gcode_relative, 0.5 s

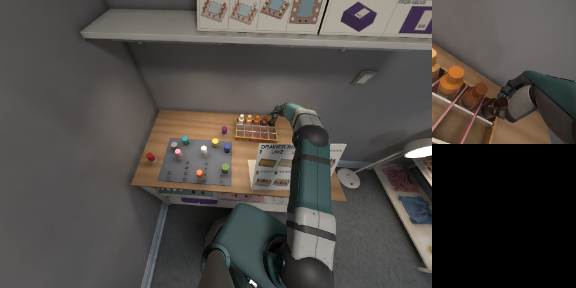R 775 276 100, 1 0 -100, 94 34 1, 18, tips 14 29 124, 24 63 125, 6 63 125. Base. Head 35 58. Camera -4 213 850, 43 30 -85, 58 -82 0

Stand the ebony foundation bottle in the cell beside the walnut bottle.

G91 G1 X0.0 Y0.0 Z0.0 A0.0 B0.0 C0.0 S38.8
M100 (thumb) 0.3 -18.4 2.3
M100 (index) 0.7 14.5 1.5
M100 (middle) 0.0 15.1 2.2
